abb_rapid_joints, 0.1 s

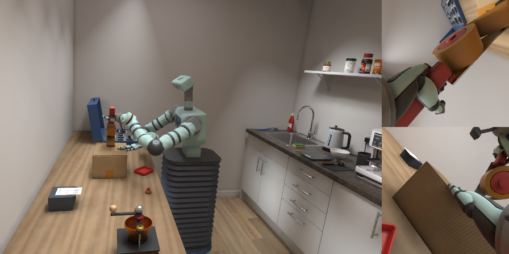R joints 55 25 -74 121 27 -111 116, 420 37 104, 42 11 -90, 87 22 44, 26, tips 46 88 62, 23 122 79, 4 131 83. L joints 61 45 -38 109 51 -37 -37, 593 35 355, 97 -18 -17, 16 98 -13, 0, tips -12 -20 96, 16 -29 69, 5 -27 66. Torso joints 268. Base. Camera 530 1842 733, -27 -94 -21, -96 26 9
T_ROB_R: MoveAbsJ [54.6,25.0,-73.7,121.3,26.9,-110.7,115.5], vmax, fine, tool0;
T_ROB_R: g_MoveTo 26.4;
T_ROB_R: Set_thumb [46.1,87.7,62.3];
T_ROB_R: Set_index [22.8,122.3,78.9];
T_ROB_R: Set_middle [3.8,131.1,83.0];
T_ROB_L: MoveAbsJ [61.3,45.2,-37.9,108.8,50.7,-36.8,-36.9], vmax, fine, tool0;
T_ROB_L: g_MoveTo 0.0;
T_ROB_L: Set_thumb [-11.8,-20.1,95.8];
T_ROB_L: Set_index [16.4,-28.5,68.8];
T_ROB_L: Set_middle [4.8,-27.0,66.3];
Set_torso [268.3];
Set_base [0.0,0.0,0.0];

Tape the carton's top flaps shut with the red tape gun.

T_ROB_R: MoveAbsJ [54.7,25.1,-73.5,121.0,27.9,-110.5,115.2], vmax, fine, tool0;
T_ROB_R: g_MoveTo 23.1;
T_ROB_R: Set_thumb [45.8,87.3,62.5];
T_ROB_R: Set_index [21.9,119.0,82.4];
T_ROB_R: Set_middle [3.0,127.5,87.0];
T_ROB_L: MoveAbsJ [60.1,47.1,-37.4,109.6,50.6,-35.2,-37.8], vmax, fine, tool0;
T_ROB_L: Set_thumb [-12.7,-22.2,95.2];
T_ROB_L: Set_index [16.1,-27.9,61.6];
T_ROB_L: Set_middle [4.1,-27.7,58.1];
Set_base [0.0,0.1,0.0];
